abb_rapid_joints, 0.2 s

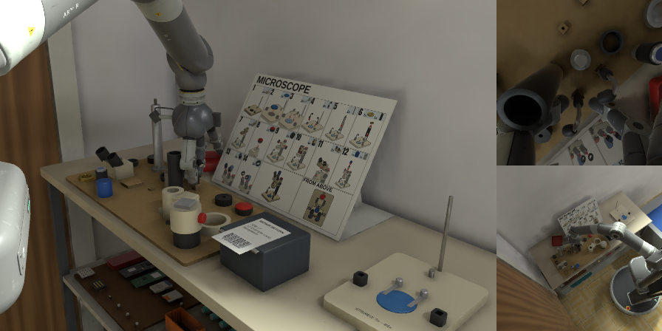R joints -45 59 12 67 -29 61 -18, 502 555 52, 3 5 -100, 51 86 5, 29, tips 0 -28 176, 30 123 159, 0 25 178, -30 124 157. Torso joints 730. Base. Camera 225 -547 473, 33 88 -34, 94 -35 1
MoveAbsJ [-44.6,59.1,12.1,67.0,-28.9,60.8,-17.7], vmax, fine, tool0;
g_MoveTo 28.9;
Set_thumb [0.0,-27.6,176.3];
Set_index [30.3,122.7,158.8];
Set_middle [0.0,24.6,178.1];
Set_ring [-30.3,124.4,157.0];
Set_torso [730.1];
Set_base [0.0,0.0,0.0];

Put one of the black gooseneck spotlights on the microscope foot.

MoveAbsJ [-44.6,59.2,12.1,67.2,-28.8,60.3,-17.5], vmax, fine, tool0;
Set_thumb [0.0,-27.5,176.4];
Set_index [30.3,125.2,156.5];
Set_middle [0.0,25.0,178.2];
Set_ring [-30.3,124.5,156.9];
